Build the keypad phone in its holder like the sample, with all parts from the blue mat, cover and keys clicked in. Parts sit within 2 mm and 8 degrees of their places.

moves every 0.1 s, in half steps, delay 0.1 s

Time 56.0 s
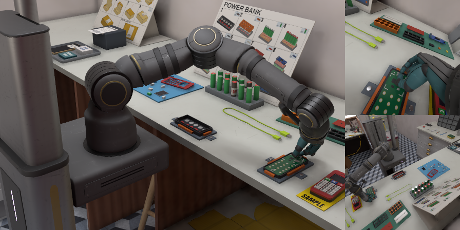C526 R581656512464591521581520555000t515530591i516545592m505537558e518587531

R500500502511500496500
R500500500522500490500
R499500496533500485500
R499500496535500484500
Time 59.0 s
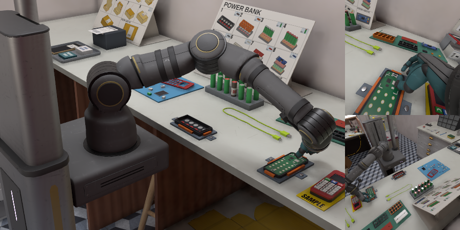C526 R583652509471587540582501558006t515526591i515553592m505536562e520587522

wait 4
R500498500
hold
hold
R500496500t499494500i499505500
R499492504498500498500t499489501i498511500e500500510
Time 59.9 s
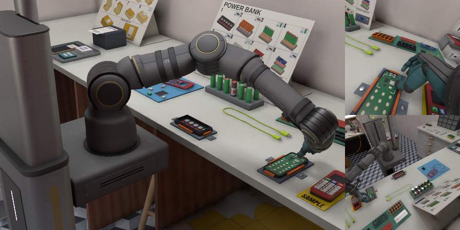C526 R584652509471587540582500558006t515526591i515553592m505536562e520588520

R495486517t498487501i498514500
R488482536497500495500t499490501
R478482567497500493500t499495499
R468486596495500491500
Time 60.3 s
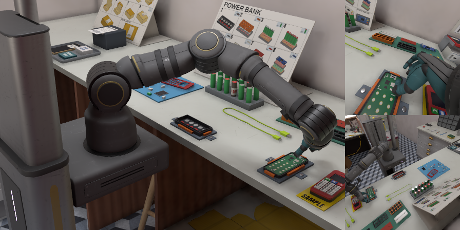C526 R583650511473588539582500558025t513514592i513566592m505536562e520586523

R457490623496500489500t500499499i500500499
R448494639494500485500
R440498648497502481500e415438605
R436500651498502477500e405440595
